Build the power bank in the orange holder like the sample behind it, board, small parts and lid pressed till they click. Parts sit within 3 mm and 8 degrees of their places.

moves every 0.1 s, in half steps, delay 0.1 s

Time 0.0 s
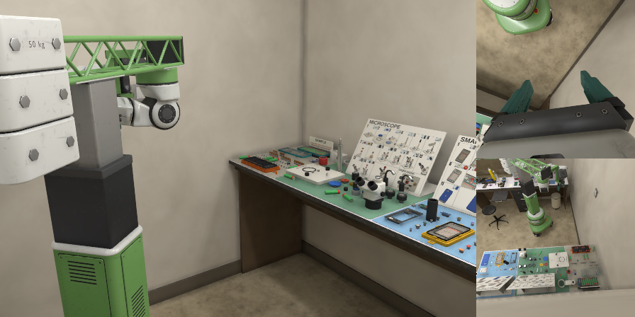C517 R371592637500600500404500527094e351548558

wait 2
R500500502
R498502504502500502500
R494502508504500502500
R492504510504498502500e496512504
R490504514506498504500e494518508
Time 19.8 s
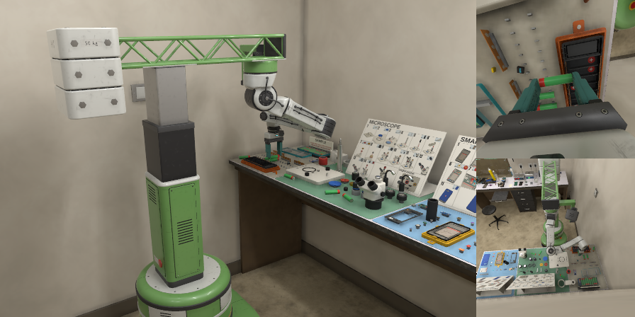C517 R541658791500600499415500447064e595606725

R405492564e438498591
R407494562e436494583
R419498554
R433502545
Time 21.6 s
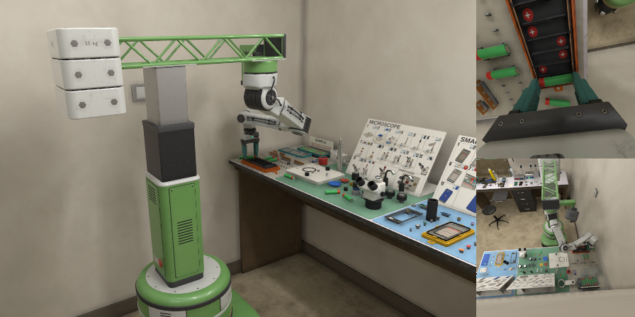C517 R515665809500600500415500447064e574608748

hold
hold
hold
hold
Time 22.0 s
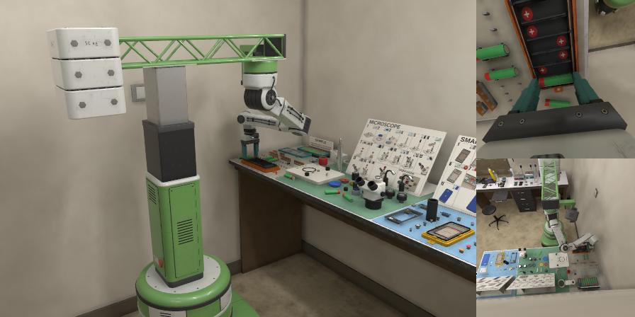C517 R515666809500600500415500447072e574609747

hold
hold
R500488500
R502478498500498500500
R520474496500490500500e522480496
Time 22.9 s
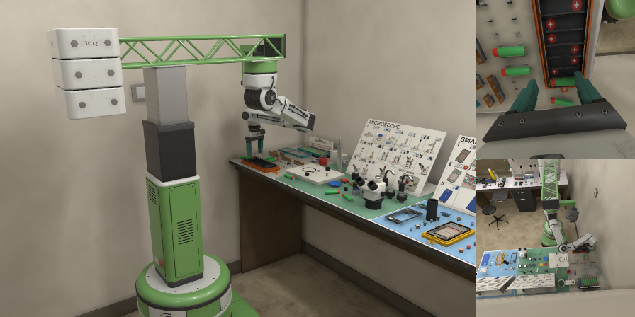C517 R526660808500600500428500431072e585602742

R616496490500442500500
R616498488500440500500e557462451
R618498488500442500500
R618496488500442500500
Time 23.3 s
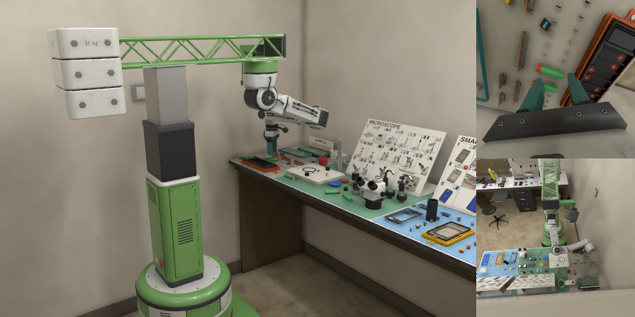C517 R551660806499600500463500407038e597595730

R616496488500440500500
R616498488500440498500
R618498490500442498500e529468463
R614498490500442500500e525468469
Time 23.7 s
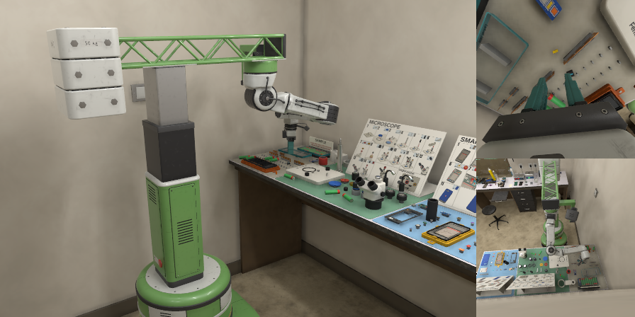C517 R577660803500600500506500400036e604589721

R608498490500444500500e521470470
R592502490500454500500
R572506494500464500500
R546512497500476498500
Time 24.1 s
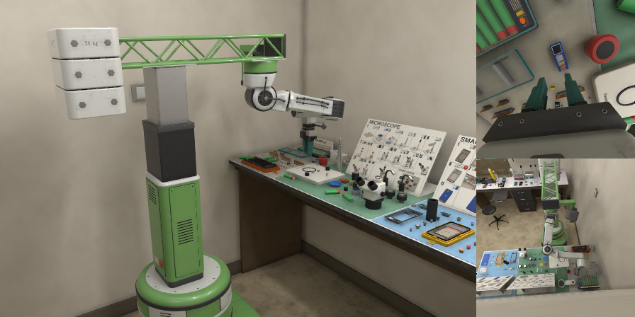C517 R598660801499600500541500409036e607585717

R526512497500486498500
R510508498
hold
hold
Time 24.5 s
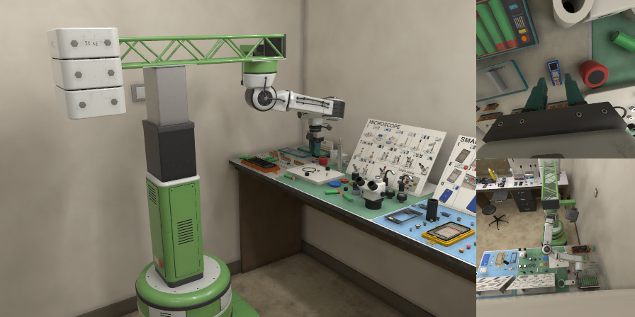C517 R603662800500600500550500413036e607585716

hold
hold
R500514500500498500500
R500528500
R498534500
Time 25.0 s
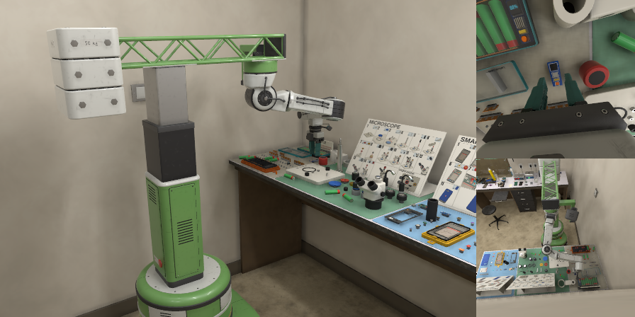C517 R603664800500600500550500413036e607587717

R500528500
R500522500502498500500
R498514500
R500506500500500500500
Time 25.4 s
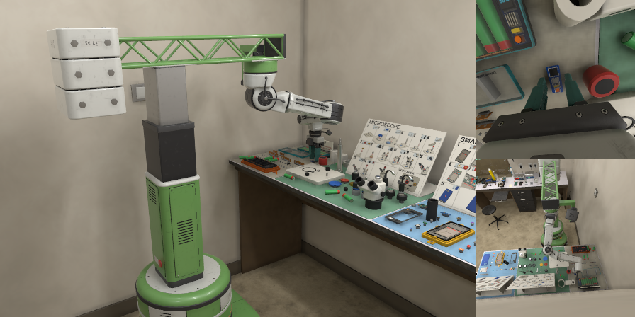C517 R603670800500600500551500414036e606590717

hold
hold
R500498500500500500483
hold
hold
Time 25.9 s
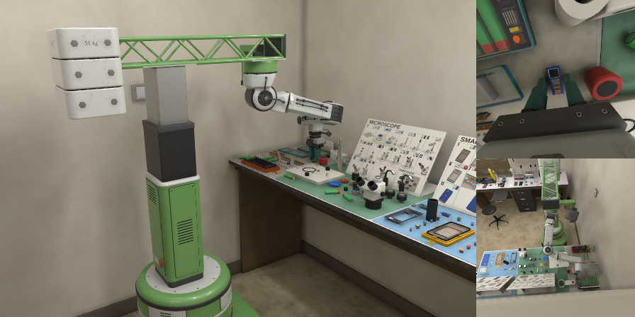C517 R603670800500600500551500414036e606590717

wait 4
R500500500500500500496
hold
hold
hold
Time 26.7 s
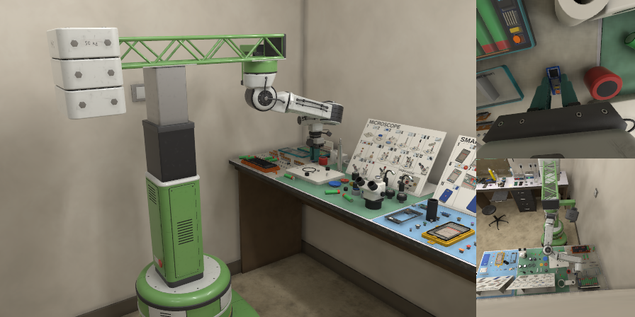C517 R603670800500600500551500414023e606590717

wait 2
R498488498
R492478496
R472474485e510484486
R460480481e510486482
R474490487
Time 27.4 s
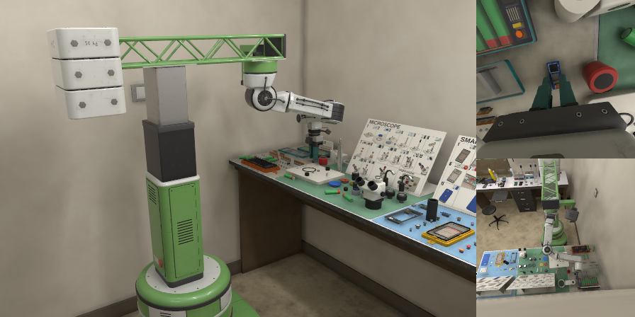C517 R599666798500600500551500414019e607588715

hold
hold
R500484500
R502472502
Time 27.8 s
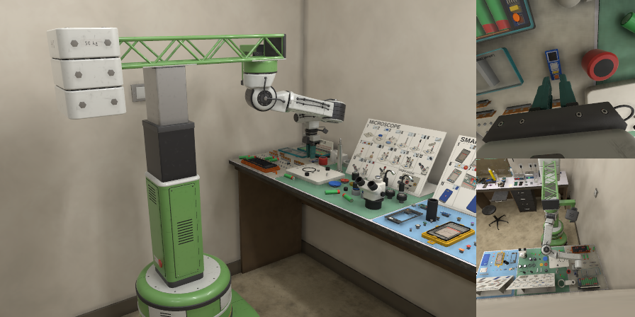C517 R597665798500600500551500414019e608587714

R516474506
R526486513500500500517
R526498513
R520508508
